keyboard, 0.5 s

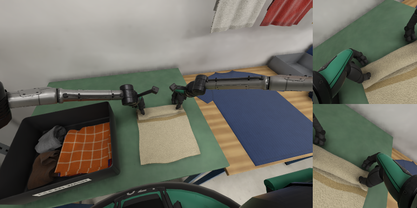R 111 528 436, -15 98 -16, -19 13 97, 32, tips 15 23 124, 24 70 126, 6 70 125, -10 40 66, -22 39 60. L -70 528 400, 20 98 -9, 20 -13 -97, 32, tips 15 -23 124, 24 -71 126, 7 -71 125, -10 -41 66, -21 -39 59. Base. Head -11 49. Camera 1411, 0 77 64, 100 -1 0

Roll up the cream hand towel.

R> x17 thumb 0 7 0 index 0 -12 1 middle 0 -10 0 L> x17 thumb 0 -8 0 index 0 12 0 middle 0 10 0
